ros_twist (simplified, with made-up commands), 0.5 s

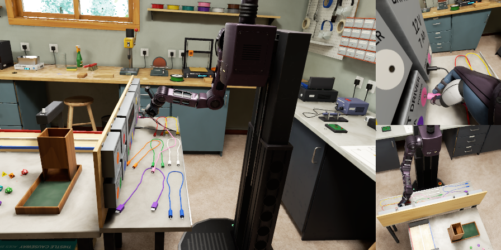R 460 -355 83, 70 4 -71, -28 -90 -33, 1, tips 9 26 106, 15 43 106, 6 37 55, -8 35 49, -18 34 45. Base. Camera 355 1063 611, -9 -92 -38, -100 8 6

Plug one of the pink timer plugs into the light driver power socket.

twist: {linear: {x: 0.007, y: -0.001, z: -0.001}, angular: {x: 0.00, y: -0.04, z: 0.03}}
gripper: {position: 0.000}
thumb: {thumb_x: -0.002, thumb_y: -0.001, thumb_z: 0.000}
index: {index_x: 0.000, index_y: 0.000, index_z: 0.000}
middle: {middle_x: 0.000, middle_y: 0.000, middle_z: 0.002}
ring: {ring_x: 0.000, ring_y: -0.001, ring_z: 0.002}
little: {little_x: 0.000, little_y: 0.000, little_z: 0.000}
cmd_vel: {linear: {x: 0.000, y: 0.000}, angular: {z: 0.000}}
